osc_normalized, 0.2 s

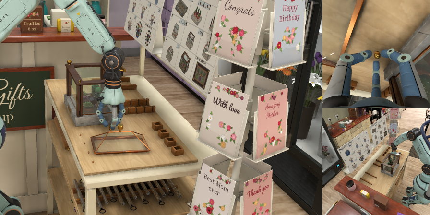R 439 -173 887, 1 0 -100, 7 100 0, 25, tips 0 -20 146, 18 10 146, -18 10 146. Base. Camera 8 -1712 1617, 35 86 -38, 94 -35 7

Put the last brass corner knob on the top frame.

[0.001, -0.001, -0.059, 0.000, 0.000, 0.000, 0.64, 0.000, 0.000, 0.000, 0.000, 0.000, 0.000, 0.000, 0.000, 0.000, 0.000, 0.000, 0.000]
